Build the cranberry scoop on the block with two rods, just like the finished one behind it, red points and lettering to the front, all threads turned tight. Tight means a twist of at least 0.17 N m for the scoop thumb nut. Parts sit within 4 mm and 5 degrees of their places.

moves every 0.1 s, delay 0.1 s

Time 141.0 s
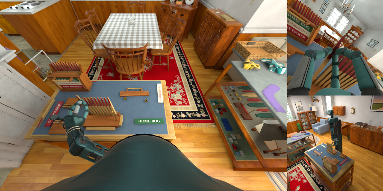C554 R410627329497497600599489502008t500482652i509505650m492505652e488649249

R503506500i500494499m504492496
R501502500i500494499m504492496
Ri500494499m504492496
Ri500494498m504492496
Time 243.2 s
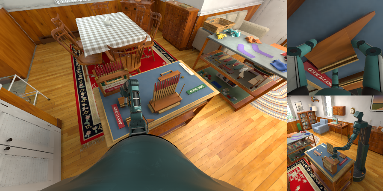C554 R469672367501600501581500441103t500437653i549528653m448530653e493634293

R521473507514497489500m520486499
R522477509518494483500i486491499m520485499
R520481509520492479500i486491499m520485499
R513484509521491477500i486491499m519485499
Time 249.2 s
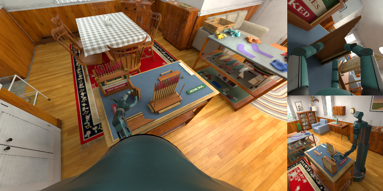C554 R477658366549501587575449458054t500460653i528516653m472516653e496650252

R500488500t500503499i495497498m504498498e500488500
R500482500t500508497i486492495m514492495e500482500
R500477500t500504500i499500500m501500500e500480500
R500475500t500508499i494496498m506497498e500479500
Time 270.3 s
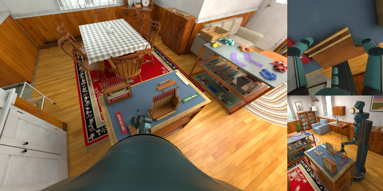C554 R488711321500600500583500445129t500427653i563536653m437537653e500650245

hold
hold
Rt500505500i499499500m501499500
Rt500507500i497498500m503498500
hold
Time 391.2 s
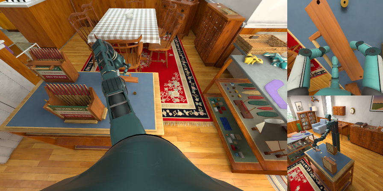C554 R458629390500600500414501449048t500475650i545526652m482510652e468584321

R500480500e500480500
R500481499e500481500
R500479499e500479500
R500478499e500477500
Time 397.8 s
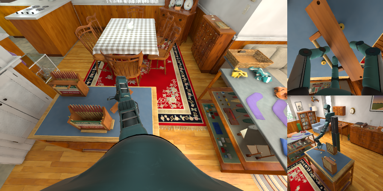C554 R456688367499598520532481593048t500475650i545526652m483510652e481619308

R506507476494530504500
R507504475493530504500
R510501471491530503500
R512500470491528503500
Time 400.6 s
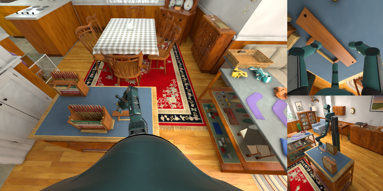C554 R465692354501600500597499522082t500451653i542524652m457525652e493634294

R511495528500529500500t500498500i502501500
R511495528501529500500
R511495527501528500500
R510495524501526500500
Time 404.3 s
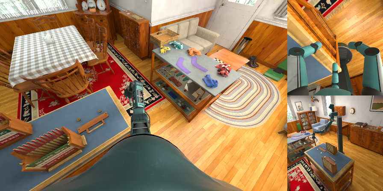C554 R473687376500600501587501450081t500451652i542524652m458524652e495630304

B503500521
R499503504 B501500536
R498498497 B500500549
R497495493 B500500558
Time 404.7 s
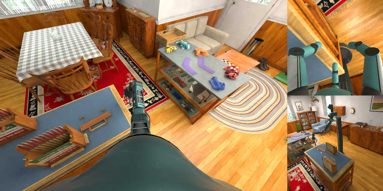C555 R473689374499600499587500450081t500451652i542524652m458524652e494629298

R498497496 B500500566
B499500572
B500500574
R500501502 B500500574
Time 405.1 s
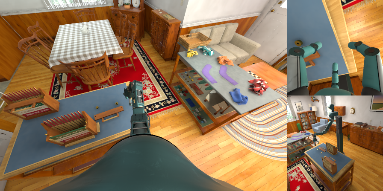C554 R473688374500600500587500450081t500451652i542524652m458524652e494630299

B500500572
B500500568
B500500560
R501500500 B500500550
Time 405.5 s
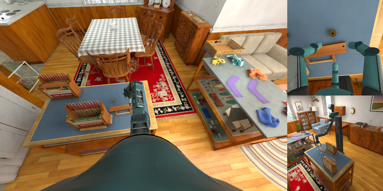C554 R473688375500600500587500450081t500451652i542524652m458524652e495630300

R502501501500500500500 B500500538
B501500525
R501500500 B500500511
R502499500
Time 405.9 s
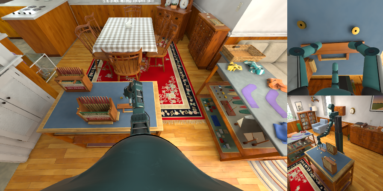C554 R473688374500600500587500450081t500451652i542524652m458524652e495630300

hold
hold
hold
hold
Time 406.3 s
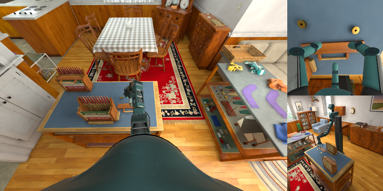C554 R473688375500600500587500450081t500451652i542524652m458524652e495630300

hold
hold
R495505499500499500500
R491511498500498500500
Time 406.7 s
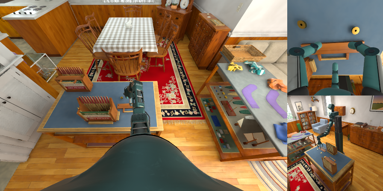C554 R472689374500600500587500451081t500451652i542524652m458524652e494629300

R491515498
R494515499
R498513500
R500509500
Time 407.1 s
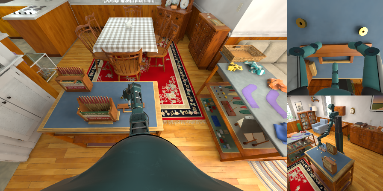C554 R470695374500600500588500452081t500451652i542524652m458524652e493629300

hold
hold
hold
hold
R500504496500497500500
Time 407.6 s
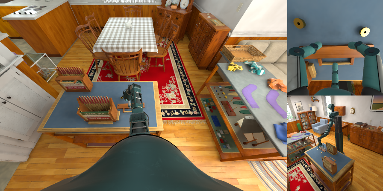C554 R470696374500600500588500452081t500451652i542524652m458524652e493629300

R501508494500496500500
R501511495500497500500
R501512498
R500513500
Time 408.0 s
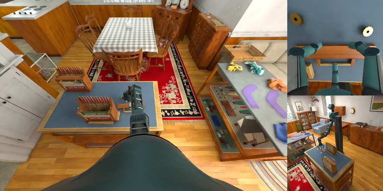C554 R470700372500600500590500456081t500451652i542524652m458524652e494629300

R500512500
R500507500
hold
R500501500t500503500i498499500m502499500
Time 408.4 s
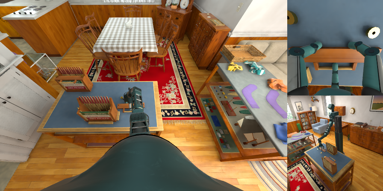C554 R470704372500600500590500455082t500451652i542524652m457525652e493629301

Rt500505500i496498500m504498500
Rt500505500
Rt500505500i496498500m504498500
Rt500505500i496498500m504498500
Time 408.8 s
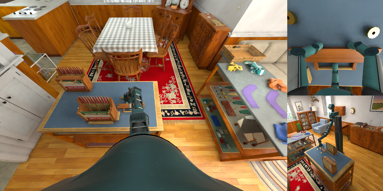C554 R470704372500600500590500455077t500455653i540523652m458524652e493629301

Rt500505500i496498500m504498500
Rt500501500i496498500m504498500
Rt500499500i496498500m504498500
Ri496498500m504498500
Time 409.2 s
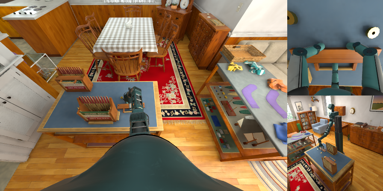C554 R470704372500600500590500455070t500458653i536521652m460523652e493629301

Ri496498500m504498500
Ri496498500m501500500
Ri496498500
Rt500501500i499500500
Rt500505499i495497499m506497499
Rt500508498i491495498m510494498
Rt500509498i488493497m513493498
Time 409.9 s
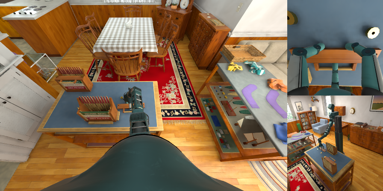C554 R470704372500600500590500455065t500461652i533519652m461523652e493629301

hold
Rm512493498
Ri493496498
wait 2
R500492500
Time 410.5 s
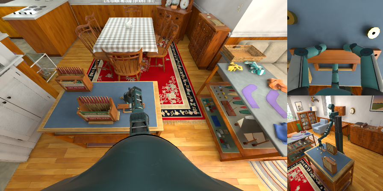C554 R470704372500600500590500456061t500463652i530517652m461523652e493628301

R500482501
R500470502500501501500
R500460502498502502500
R500451502497502504500
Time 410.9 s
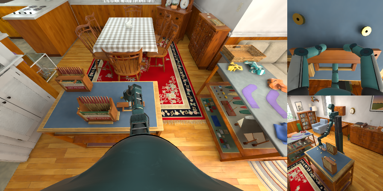C554 R470692372498600499589501454061t500464651i530517652m461523652e494630299

R500445503496502505500
R499442502496503504500
R497441500496503504500
R493442496497503504500
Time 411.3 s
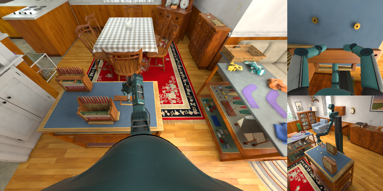C554 R469667373492599494587504451061t500464651i530517651m461523652e495626303

R488443493497504503500
R481446488498503502500
R475451483498502501500
R467460477
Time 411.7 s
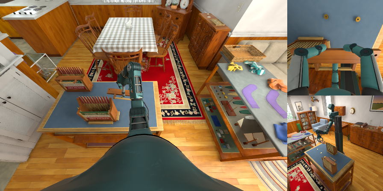C554 R462644368488599492584506447061t500464651i530517651m461523652e491622307

R461470471499501499500
R457480467500500498500
R455488465500499497500
R454496464501498496500
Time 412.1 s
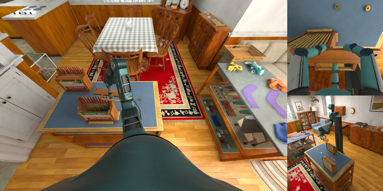C554 R444634354491599492584504447061t500464651i530517651m461523652e480623304

R453503465501497496500
R452510469502497496500
R452517474502498497500
R455525482503498497500
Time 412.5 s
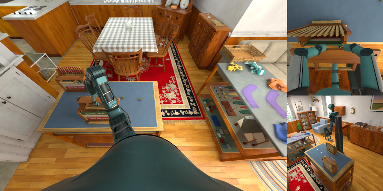C554 R423639341497600495586500450061t500464651i530517651m461523652e467626294

R460530490504498497500
R473530499503498499500
R486527504502499500500
R496519506
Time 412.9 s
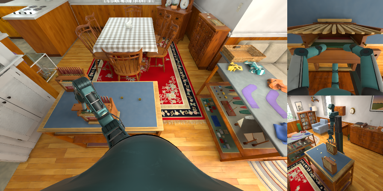C554 R411651339500600499588499452061t500464651i530517651m461523652e463628288

R500512505
R501505503
hold
hold
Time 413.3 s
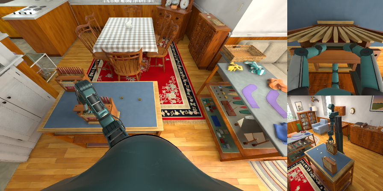C554 R410654340500600499588500452061t500464651i530517651m461523652e463628288

R500502500
R500505501
R500506501499499500500
R500505500
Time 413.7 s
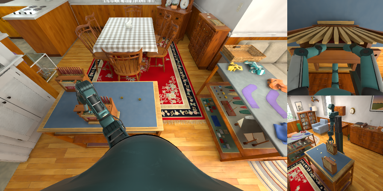C554 R410656340500600499588500452061t500464651i530517651m461523652e464629288

R500502500500500500500
hold
hold
R500505499
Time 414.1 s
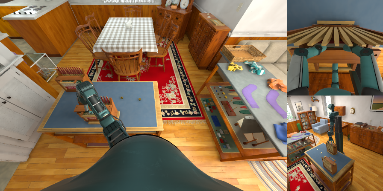C554 R410657341500600499588500452061t500464651i530517651m461523652e464629288

R501510500
R501512500
R500510500
R500506500
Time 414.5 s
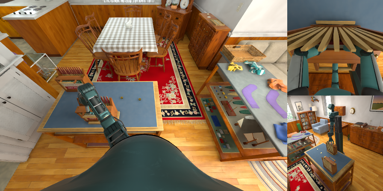C554 R410662340500600499588500452061t500464651i530517651m461523652e465630286

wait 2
Rt500502499i496497498m511493498
Rt500496500i502501500m506497499
Rt500490501i510506501m499500500
Rt500488501i512507501m497502500
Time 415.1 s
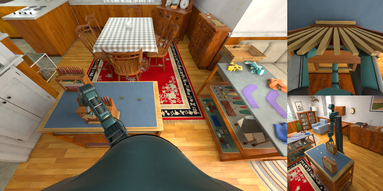C554 R410662340500600499588500452063t500462651i531518651m460523652e465630286

Rt500490501i512507501
R500500500t500496500i506503500
Ri502501500
hold
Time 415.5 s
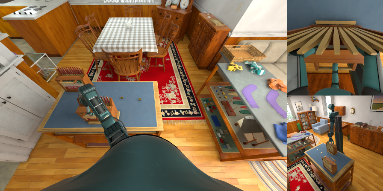C554 R410662340500600499588500452082t500451652i543525652m458524652e465630286

R500496499
R500487499
R499476498502498498500t500506500i495497500m505497500
R497466496504495494500t500511500i490494500m510494500
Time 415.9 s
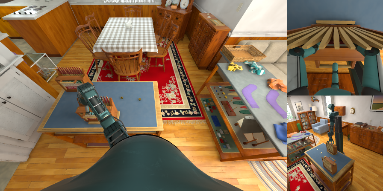C554 R410657340501600500588499453080t500452652i542524652m458524652e463629287

R494459497508491490500t500512500i490494500m510494500
R492455500513486486500t500512500i490494500m510494500
R493460507516482484500t500512500i490494500m510494500
R494469517517481483500t500504500i496498500m504498500
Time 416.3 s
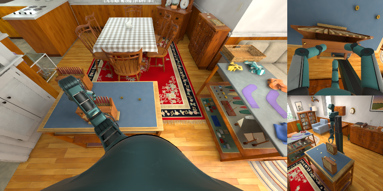C554 R408639341518596520595489470050t500468652i530517653m471517652e453621289

R497480526517481483500t500506498i491495497m509495497
R498489531517480483500t500502500i498499500m502499500
R499495533518480484500t500503501i497498501m503498501
R499499534518480484500t500504499i495497499m505497499
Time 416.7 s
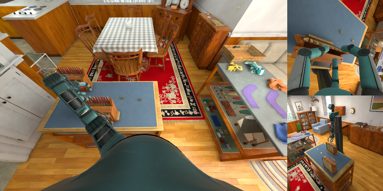C554 R407632355530581550595469493040t500473652i525514652m476514652e448617288

R500503533517480484500t500514495i482489492m518490492
R500504532517480484500t500503499i497498499m503498499
R500504531517479485500t500496502i505503502m495503502
R501504530516478485500
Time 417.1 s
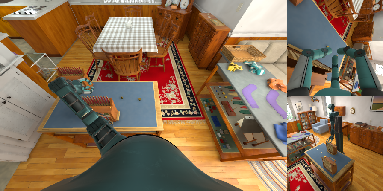C554 R407633370527558577584447510025t500478651i518510650m483510650e451619288

R501502528515478484500
R500499526514478483500i502501501m498501501
R500497524513478483500
R501495523513478483500
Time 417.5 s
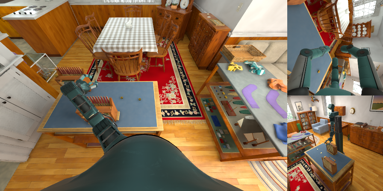C554 R406632382510535593563425521036t500474652i523513652m477513652e455623288

R500493521512477482500
R500490521511477482500
R500488520511477482500
R499487519511477482500
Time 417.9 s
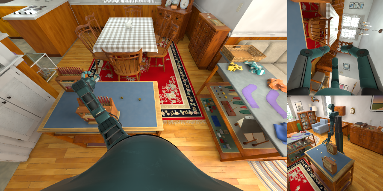C554 R406628391485519597533408523036t500474652i523513652m477513652e460624292

R499487517510478483500
R500488515510479484500
R501489512508483487500
R500492509506488490500
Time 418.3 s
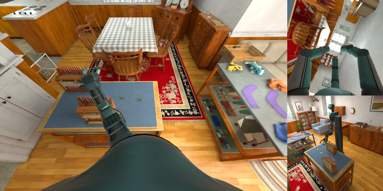C554 R405623397460512591505401515036t500474652i523513652m477513652e464622297

R499495505504492494500
hold
hold
R500500499
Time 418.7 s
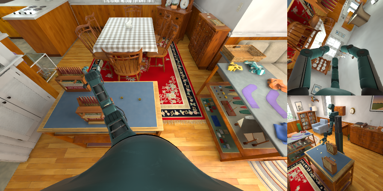C554 R405621399454511588499401511036t500474652i523513652m477513652e465621298

hold
B504500500
B517500500
B532500500
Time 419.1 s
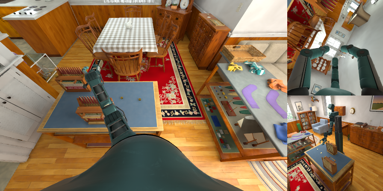C554 R405621399454510588499401511036t500474652i523513652m477513652e465621300

B542500500
B541500500
B532500499
B515500499
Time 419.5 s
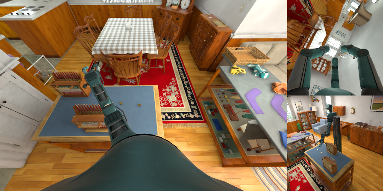C555 R405623397454511588499401512036t500474652i523513652m477513652e465621295

hold
hold
hold
hold
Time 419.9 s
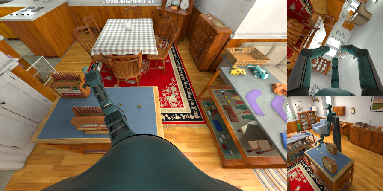C554 R405620399454510588499401511036t500474652i523513652m477513652e465622301

hold
hold
hold
hold
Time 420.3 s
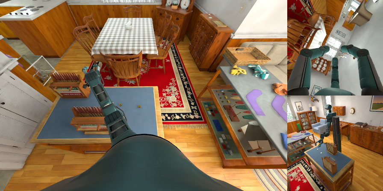C554 R405622398454511588499401512036t500474652i523513652m477513652e465621296

hold
R503504498501496496500
R506513500502491491500
R510520499504486485500
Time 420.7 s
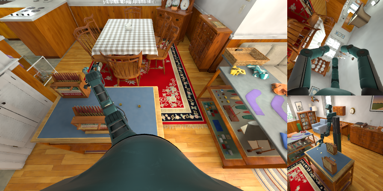C554 R406624398449512585492401509036t500474652i523513652m477513652e467622298

R512523496505482481500
R514525492506479479500
R515525491506478478500
R515527491506478477500
